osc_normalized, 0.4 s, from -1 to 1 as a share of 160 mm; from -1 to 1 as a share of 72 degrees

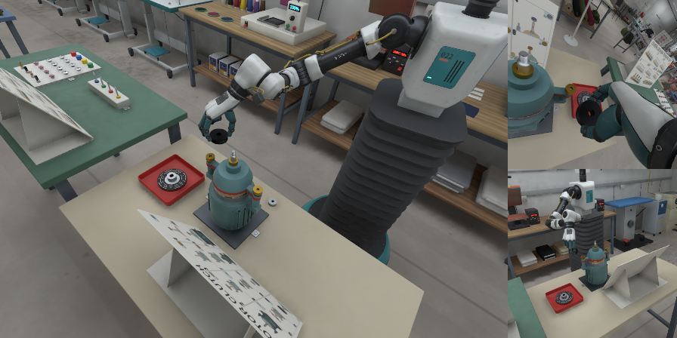R 472 -545 250, 0 0 -100, 74 -68 0, 50, tips 15 15 124, 24 80 125, 6 80 125, -10 43 56, -22 42 50. Base. Camera 1012 -171 770, -64 -28 -71, -48 87 8

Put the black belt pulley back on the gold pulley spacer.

[0.319, 0.393, 0.431, -0.004, 0.001, 0.287, 0.27, 0.000, 0.000, 0.000, 0.000, 0.000, 0.000, 0.000, 0.000, 0.000, 0.000, 0.000, 0.000, 0.000, 0.000, 0.000, 0.000, 0.000, 0.000]
